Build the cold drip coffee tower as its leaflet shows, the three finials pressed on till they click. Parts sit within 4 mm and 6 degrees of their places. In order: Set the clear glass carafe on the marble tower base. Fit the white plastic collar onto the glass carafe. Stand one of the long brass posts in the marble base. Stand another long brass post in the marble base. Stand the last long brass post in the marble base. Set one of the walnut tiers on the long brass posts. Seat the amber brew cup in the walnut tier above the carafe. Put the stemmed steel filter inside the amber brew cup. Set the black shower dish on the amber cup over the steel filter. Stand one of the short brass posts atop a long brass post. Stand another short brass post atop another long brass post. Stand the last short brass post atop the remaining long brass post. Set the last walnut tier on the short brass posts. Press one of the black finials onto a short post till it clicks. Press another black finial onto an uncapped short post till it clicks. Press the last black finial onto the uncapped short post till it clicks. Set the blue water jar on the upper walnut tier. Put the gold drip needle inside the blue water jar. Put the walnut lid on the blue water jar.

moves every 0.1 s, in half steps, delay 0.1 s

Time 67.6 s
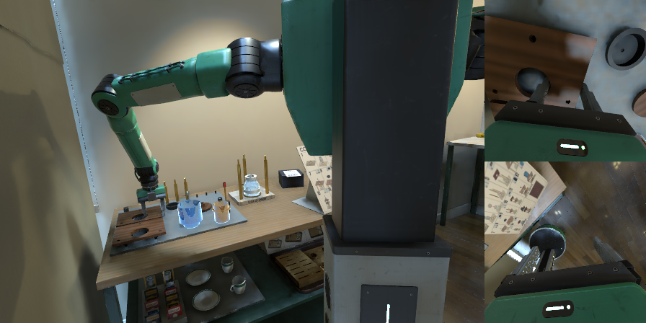C513 R672500489500600501599500483110e721459412 L397611501501600500593499537057e406487439

L501498499500500500490
L501496499500500500490
L501494499500500500490
L501490499
L503474500
L507458502
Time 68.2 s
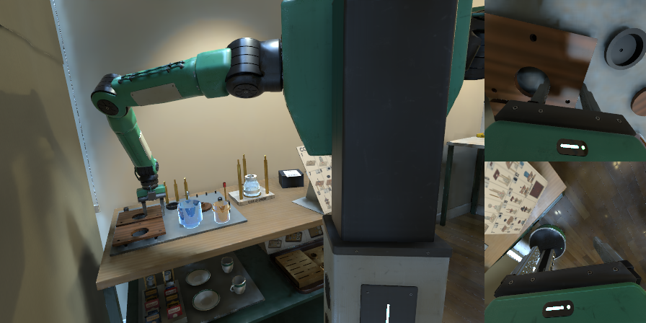C513 R672500489500600501599500483110e721459412 L398610502501600499593499537057e406487439

L522446506
L543442514
L561440525
L575444531
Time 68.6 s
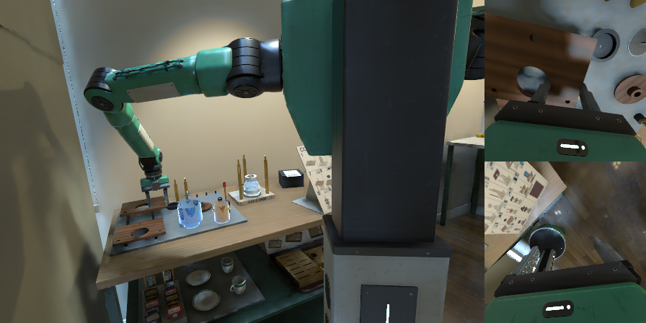C513 R672500489500600501599500483110e721459412 L404599504501600500593499537057e404483434

L584444534
L589442534
L589440534
L588440535
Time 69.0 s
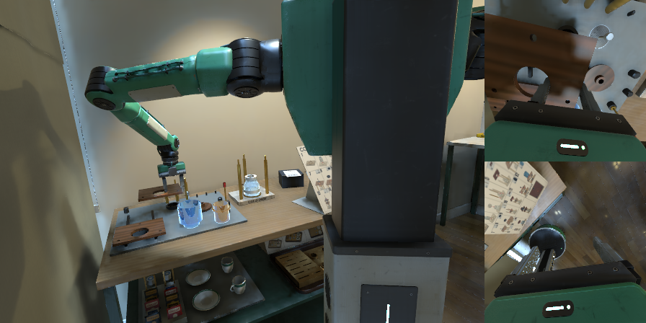C513 R672500489500600501599500483110e721459412 L422587512501600500593500536057e404482434

L588440535
Re499500501 L588442535e510500537
L588442535e511496544
L591438538
